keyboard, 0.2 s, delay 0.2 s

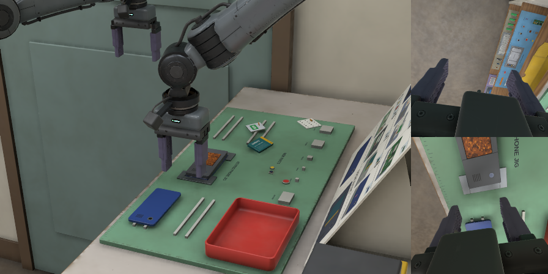R -53 609 1140, 0 100 0, 92 0 -38, 62. L -182 535 1612, 0 100 0, 93 0 -37, 94. Base. Camera 661, -1 43 90, 100 2 0

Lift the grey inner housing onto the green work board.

R> d13 f2 w23
